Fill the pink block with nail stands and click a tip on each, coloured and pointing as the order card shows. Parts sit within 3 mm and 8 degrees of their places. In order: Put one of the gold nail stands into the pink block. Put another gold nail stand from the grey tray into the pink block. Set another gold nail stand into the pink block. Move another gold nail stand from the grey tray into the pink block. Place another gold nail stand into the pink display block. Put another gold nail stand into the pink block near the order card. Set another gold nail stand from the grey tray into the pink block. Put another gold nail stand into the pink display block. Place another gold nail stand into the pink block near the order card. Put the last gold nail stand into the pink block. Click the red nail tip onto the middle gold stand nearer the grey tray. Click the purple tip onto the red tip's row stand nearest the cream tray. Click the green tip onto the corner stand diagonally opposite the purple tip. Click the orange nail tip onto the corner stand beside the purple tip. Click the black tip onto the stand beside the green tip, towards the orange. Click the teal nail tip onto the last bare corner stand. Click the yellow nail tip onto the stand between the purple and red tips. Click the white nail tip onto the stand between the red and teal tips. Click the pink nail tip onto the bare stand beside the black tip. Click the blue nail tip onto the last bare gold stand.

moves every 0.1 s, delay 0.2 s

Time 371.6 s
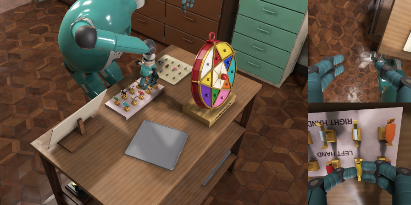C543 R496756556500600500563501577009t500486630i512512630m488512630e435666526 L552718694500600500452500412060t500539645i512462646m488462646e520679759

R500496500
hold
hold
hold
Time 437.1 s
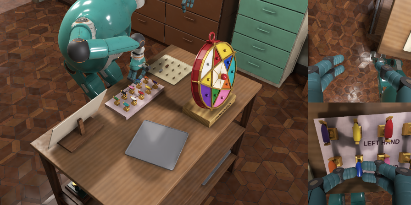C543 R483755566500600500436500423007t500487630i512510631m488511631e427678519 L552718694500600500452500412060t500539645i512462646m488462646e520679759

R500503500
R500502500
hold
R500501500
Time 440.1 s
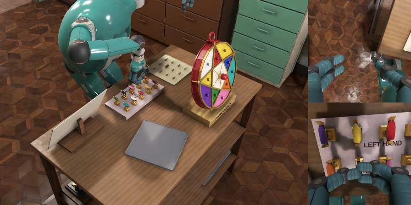C543 R484757565501600500436500423000t500495626i512503628m488503628e428679519 L551718695500600500452500412060t500539645i512462646m488462646e520678759

hold
R499498500t500502501e499495501
R500486500t500495503i500506503m500506503
R502480501t500482505i500519504m500519504
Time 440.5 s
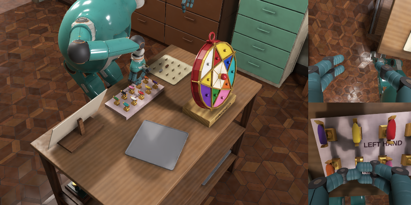C543 R483756565500600500436500423000t500494627i512503629m488503629e427679519 L552718694500600500452500412060t500539645i512462646m488462646e520679759

R503479502t500474503i500527503m500527503
R508477504t500477502i500524502m500524502
R513476506t500487500i500514500
R518474510
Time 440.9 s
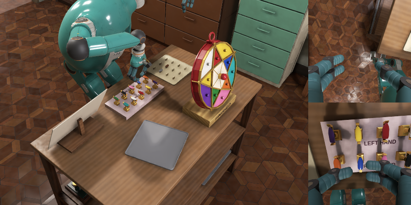C543 R485747566500600500436500423038t500471631i512527633m488526633e428675520 L552718695500600500452500412060t500539645i512462646m488462646e520679759

R522473513
R525473514e525485513
R527474514i500501500
R526477514
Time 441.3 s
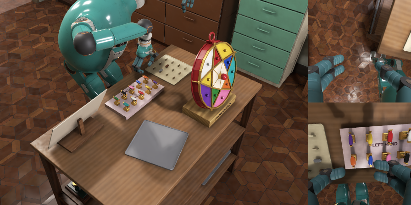C543 R495736571500600500436500423050t500466631i512532632m488533633e437670524 L552718694500600500452500412060t500539645i512462646m488462646e520678759

R525480514
R521483512
R518486510
R514490507
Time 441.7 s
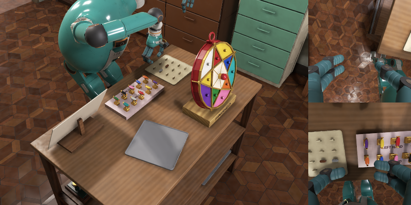C543 R506726577500600500436500423050t500466631i512533632m488533633e447666530 L552718694500600500452500412060t500539645i512462646m488462646e520678759

R510494505
R505497502
hold
hold
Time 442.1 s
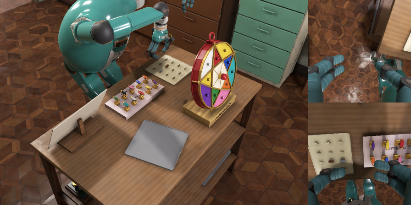C543 R510723579500600500436500423050t500466631i512533632m488533633e451665533 L552718694500600500452500412060t500539645i512462646m488462646e520678759

hold
hold
hold
hold
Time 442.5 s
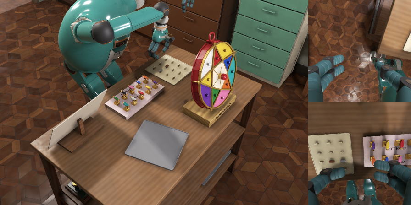C543 R510723579500600500436500423050t500466631i512533632m488533633e451665533 L552718694500600500452500412060t500539645i512462646m488462646e520678759

hold
hold
hold
hold
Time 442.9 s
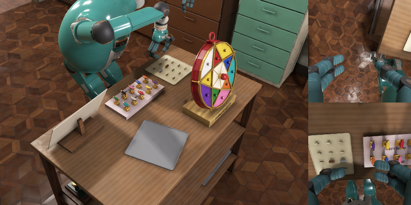C543 R510723579500600500436500423050t500466631i512533632m488533633e451665533 L552718694500600500452500412060t500539645i512462646m488462646e520678759

done
